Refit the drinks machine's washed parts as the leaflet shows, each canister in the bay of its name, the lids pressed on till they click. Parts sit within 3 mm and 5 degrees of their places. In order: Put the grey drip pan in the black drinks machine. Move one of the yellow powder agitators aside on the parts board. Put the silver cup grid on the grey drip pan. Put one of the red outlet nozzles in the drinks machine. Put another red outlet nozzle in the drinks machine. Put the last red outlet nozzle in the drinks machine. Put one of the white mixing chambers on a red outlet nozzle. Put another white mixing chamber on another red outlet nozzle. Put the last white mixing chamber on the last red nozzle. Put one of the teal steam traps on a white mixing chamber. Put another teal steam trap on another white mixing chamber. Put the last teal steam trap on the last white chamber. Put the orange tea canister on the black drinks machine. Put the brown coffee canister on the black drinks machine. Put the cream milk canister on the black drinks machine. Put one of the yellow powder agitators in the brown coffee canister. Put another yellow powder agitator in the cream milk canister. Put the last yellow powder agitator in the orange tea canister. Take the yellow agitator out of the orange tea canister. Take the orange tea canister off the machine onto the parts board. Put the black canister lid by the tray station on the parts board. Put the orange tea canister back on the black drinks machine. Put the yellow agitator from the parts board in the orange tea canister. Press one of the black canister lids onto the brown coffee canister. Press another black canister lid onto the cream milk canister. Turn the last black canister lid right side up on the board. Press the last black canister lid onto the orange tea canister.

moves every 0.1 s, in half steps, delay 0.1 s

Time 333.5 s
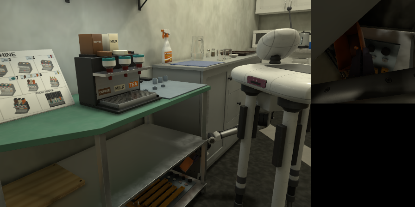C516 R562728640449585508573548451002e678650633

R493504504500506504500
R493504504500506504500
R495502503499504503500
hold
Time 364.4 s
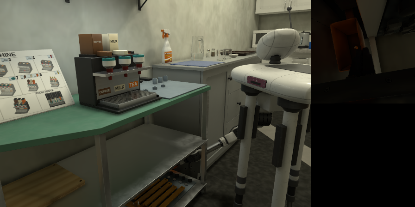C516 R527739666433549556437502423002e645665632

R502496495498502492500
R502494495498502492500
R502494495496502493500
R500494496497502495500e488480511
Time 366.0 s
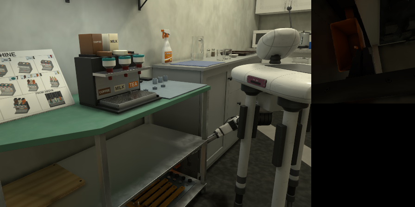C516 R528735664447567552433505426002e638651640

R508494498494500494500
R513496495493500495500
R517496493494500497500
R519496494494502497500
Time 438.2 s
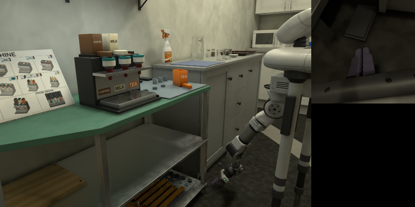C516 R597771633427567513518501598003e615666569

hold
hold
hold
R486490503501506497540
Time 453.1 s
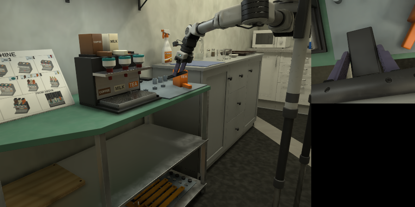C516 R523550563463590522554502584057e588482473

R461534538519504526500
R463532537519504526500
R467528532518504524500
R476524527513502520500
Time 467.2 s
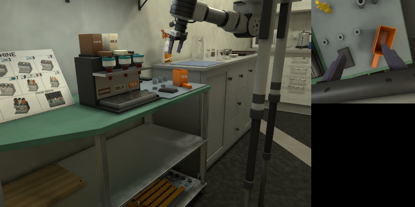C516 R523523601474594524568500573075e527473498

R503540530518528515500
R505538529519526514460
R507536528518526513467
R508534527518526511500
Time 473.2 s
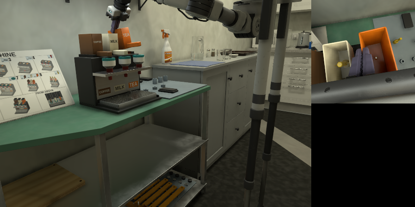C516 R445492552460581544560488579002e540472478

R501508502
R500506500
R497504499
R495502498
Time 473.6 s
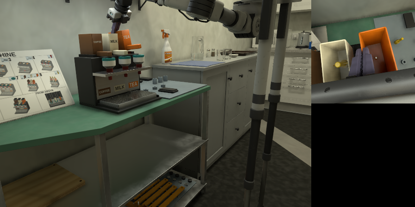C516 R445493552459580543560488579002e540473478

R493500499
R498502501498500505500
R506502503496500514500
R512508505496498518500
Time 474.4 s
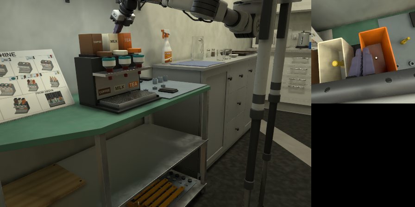C516 R447496553449576539561500579002e544473473

R503504501
hold
hold
R501504502500500500513
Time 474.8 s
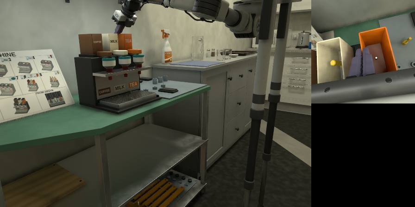C516 R448496553447575539561501579002e545473473

hold
hold
hold
hold
hold
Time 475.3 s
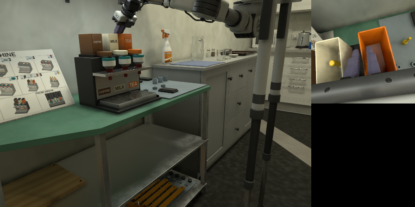C516 R448496553447576539561501579015e545473473

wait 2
R499470498
R502442503
R516442532
R529462564500500500511
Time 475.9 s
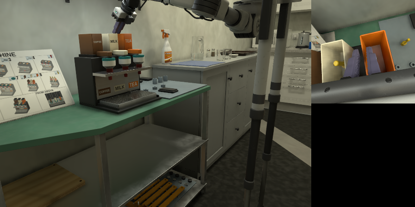C516 R448490553447575539561501579015e544471474

R540490588
R545510596
R545532596
R538548593
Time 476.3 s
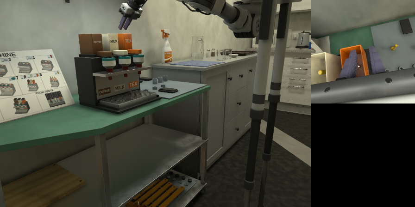C516 R456487572447575539561501579026e540464481

R531568584501500497500
R523582574
R517594564
R516598557499500498500
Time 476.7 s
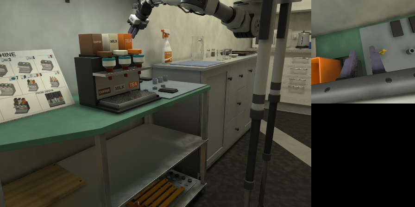C516 R462502589448576539560500580026e534467488

R513602552498500497500
R509604548497500495500
R505606545495500491500
R505604541492500491500
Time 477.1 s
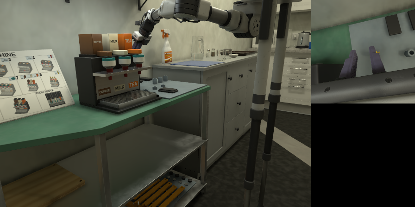C516 R464524600450578538560500580026e527475496

R505588534493500492500
R502566524494500494500
R501536513
hold
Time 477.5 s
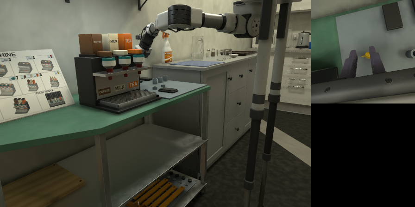C516 R464541606455583534560500580026e522482504

hold
hold
hold
R500510500500494500500
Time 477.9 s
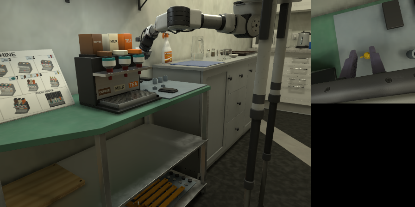C516 R464541607455582534560500580026e522482504

R498518501500488500500
R499524503500486500500
R498526501500486500500
R500532500500490500500
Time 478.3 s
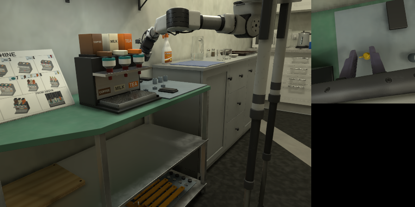C516 R464546607452582530553500585026e521484506

R500536500
R500536500
R500530500
R500518500
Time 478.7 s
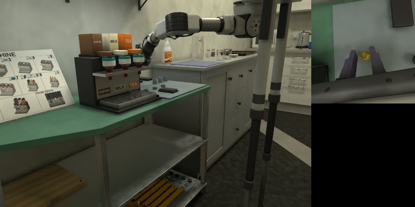C516 R464553607451582529551500586026e521488507

hold
hold
R500500500500500500474
hold
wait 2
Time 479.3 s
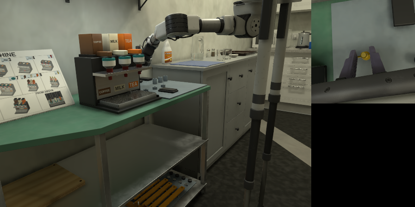C516 R464554607451582529551500586021e521488507

hold
hold
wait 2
R500488500
R502472499
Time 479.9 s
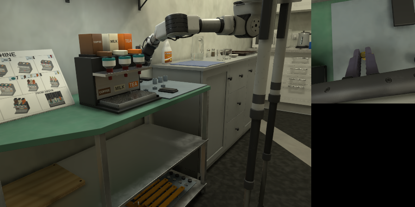C516 R464553607451582529551500586011e521488507

R504446491
R505424481502502503500
R511410471505504504500
R516404463505504504500
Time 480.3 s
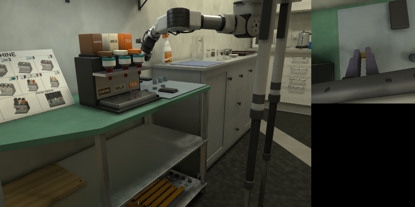C516 R466539603450581531552500585011e524481501

R519402460504504507500e533448449
R519404457504504507500e538448449
R519404457504506507500
R519404457504506507500
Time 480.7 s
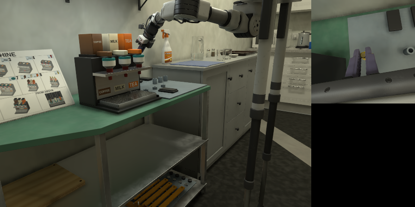C516 R470519595447578535555500583011e531470490

R519404455507506508500
R518406454506506506500
R517406452506504506500
R514406451504504507500
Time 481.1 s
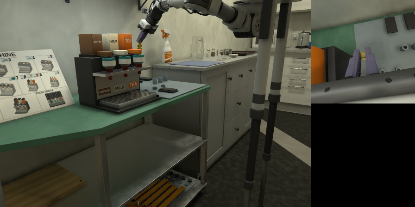C516 R474499585445573540558500581011e542464479

R508406449504504507500
R502408446503502505500
R487414441505502504500
R473422435506502506500
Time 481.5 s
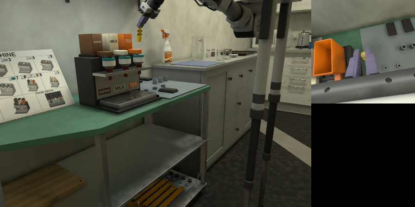C516 R475479574443570543560500580011e550461472

R453438432506502506500
R435456433504500507500
R428480437504500507500
R430500445505500504500
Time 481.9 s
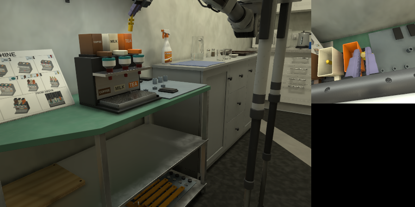C516 R463470560440566546561500579011e552465469

R448516465500500500500
R466528485493500492500
R480534502489500488500
R486534508487500485500
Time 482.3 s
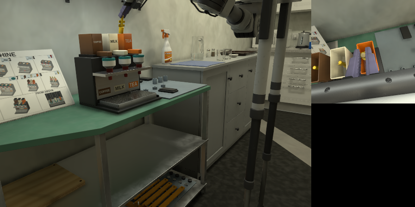C516 R455474555444570544561500579011e548468471

R489534509486500483500
R491532508486500483500
R491530508487500485500
R492524507489500488500
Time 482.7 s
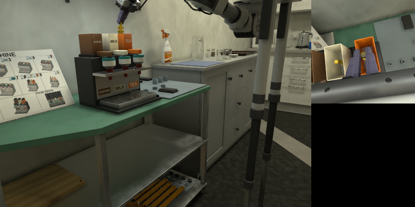C516 R453480556452579538562500579011e544465476

R496516505493500492500
hold
hold
hold
hold
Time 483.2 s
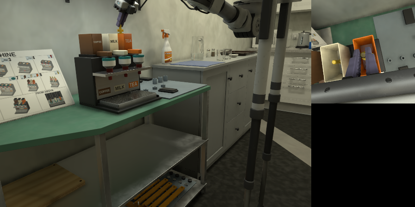C516 R452483557455583535562500579011e541464480

R500524500500498500500
R500548500
R500556500
R500548500
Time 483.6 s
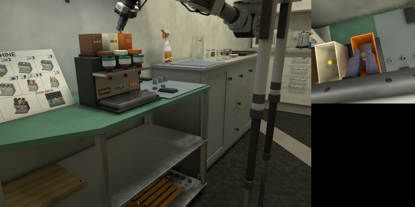C516 R452491557455583534561500579011e542467478

R503540501
R502534499
R500520500
hold
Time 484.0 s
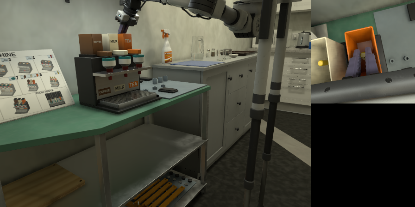C516 R452497557455582534561500579011e542470477

hold
R500504500500500500510
R500504500500500500505
hold
R498504501499500498500
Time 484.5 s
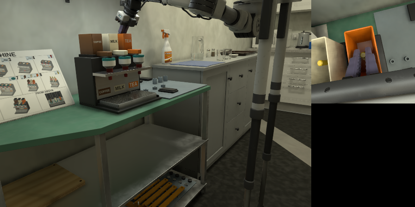C516 R452497557454582534561501579011e542470477

hold
R500500500500500500497
hold
hold
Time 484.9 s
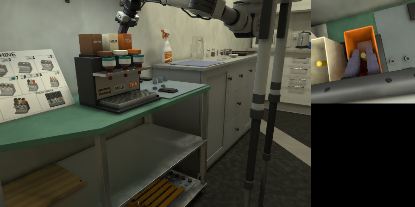C516 R452498557455582534561501579015e542470477

hold
hold
R500470500
R503444505501500502500
R524440526508500509500
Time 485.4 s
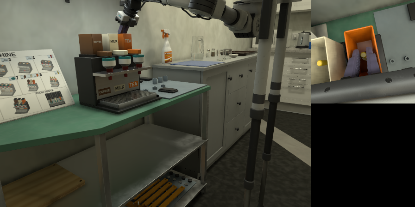C516 R452496557455582534561500579015e542469477

R547458552515500519540
R561480569519500526540
R569496578523502528540
R567512586521502525540
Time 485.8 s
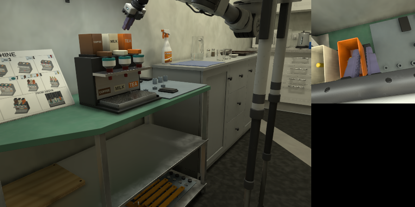C516 R460487566445573541561501580019e546467474

R558524591517502518537
R545536596
R534546598
R521556596497500495500
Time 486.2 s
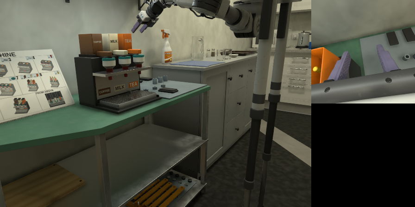C516 R473492588437560549561500579070e541470478

R513562593492502491500
R506566593489502488500
R503568592488500486500
R502568590487500485500
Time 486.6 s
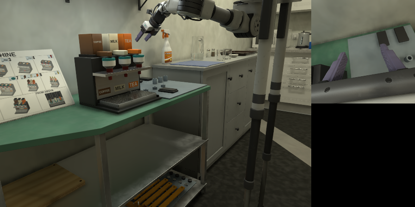C516 R475504605441566547562500578070e531470491

R504568589486500483500
R504568589487500485500
R504568589489500485500
R503570588492500491500
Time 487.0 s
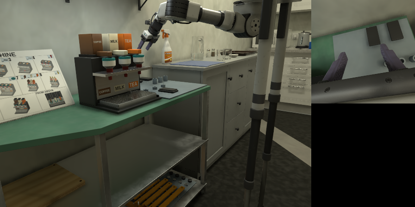C516 R475520627450577539562501579070e519474518

R500572587
R498572586
R495574585503498501500
R494574584504498503500
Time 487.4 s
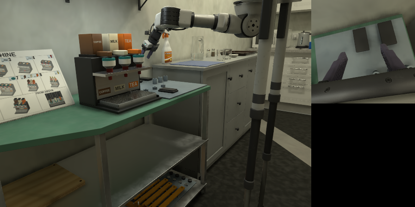C516 R475535645452580537562501579070e516482537

R494574584
R492574585503500505500
R493574582505500504500
R493562570505500504500
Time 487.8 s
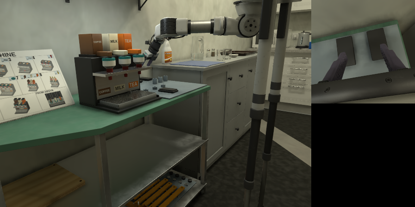C516 R474551663450578538561500579070e517493555

R494546551
R497524527
R498508508
hold
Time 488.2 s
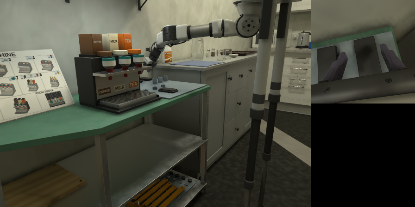C516 R473559672449577539561500579070e519497563

hold
hold
R499514503
R500530504e504510507
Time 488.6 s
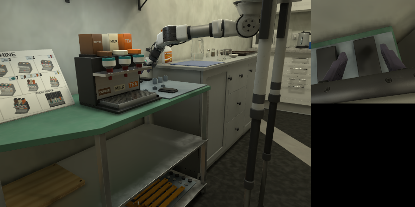C516 R473559672449577539561500579070e519497563

R501546502e504518511
R500550500
R500534500
hold
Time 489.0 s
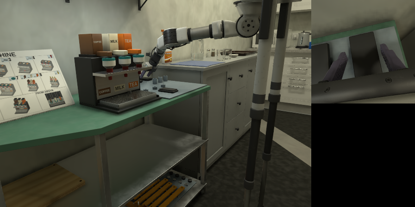C516 R472569673449577539561500579070e521502565

hold
R502500499500500500460
R500500500500500500460
R500500500500500500460
R500500500
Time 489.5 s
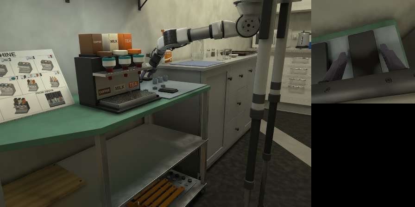C516 R473569673449577539561500579070e521502565

hold
R500500500500500500460
R500500500500500500490
R500500500500500500490
R500500500500500500490
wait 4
R500488500
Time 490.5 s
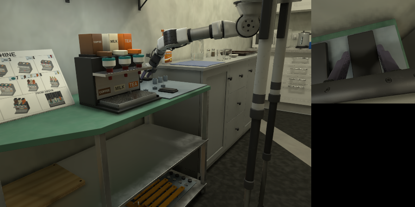C516 R473569673449577539561500579057e521502565

R500474496
R498450476
R497432454
R497420433
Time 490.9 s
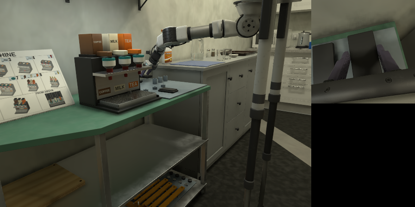C516 R472562669449577539561500579057e519499562

R498420423
R497422417
R496422415e495444413
R495424413
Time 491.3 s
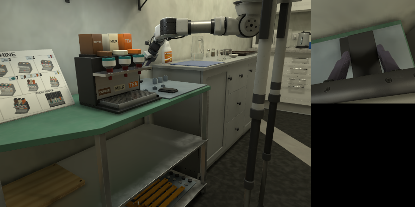C516 R472543651449576539561500579057e516486540

R497422412
R497424412500498500500
R495424413
R494426412
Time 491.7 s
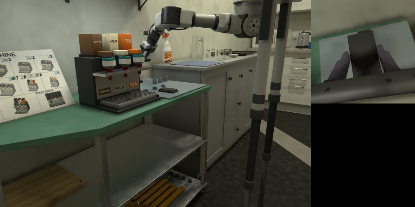C516 R472527633448576539560500580057e518476522

R494426412
R493428410
R493428410
R492428408
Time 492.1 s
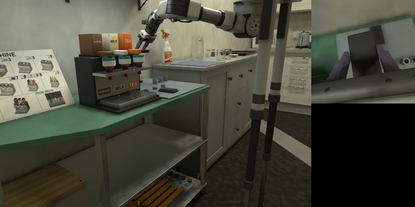C516 R471514616448576539560500580057e522471509

R490428409
R488430408
R488432408
R484436406
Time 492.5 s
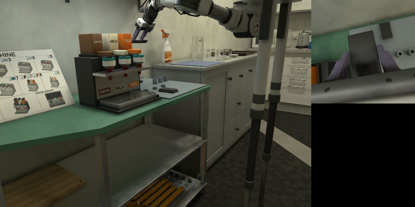C516 R469498595449577539560500580057e533465490

R480440403500502500500
R475448402
R469456400
R462466400
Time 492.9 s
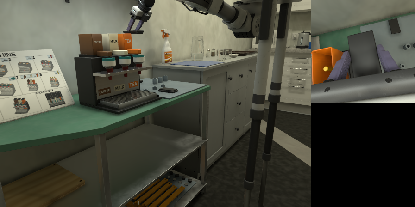C516 R464486574449577539561500579057e542465479

R456478396500498500500
R448488399
R443496401
R439500403
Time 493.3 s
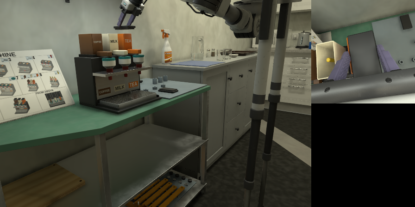C516 R454483553449577539561500579057e546469473

R437502404
R437504404
R437506404
R436506405
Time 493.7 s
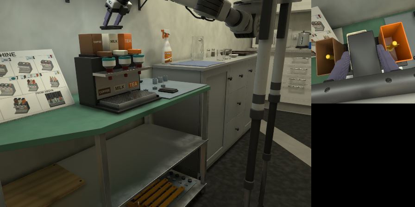C516 R441484533449577539561500579057e546473472

R435506408
R445504423
R458504441
R478502469
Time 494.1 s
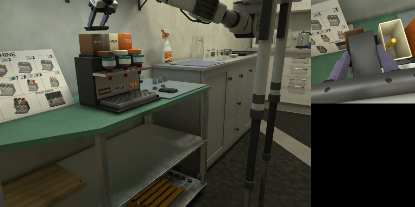C516 R430485516449577539561499579057e541475476

R491500489
hold
hold
R478502522500502500500
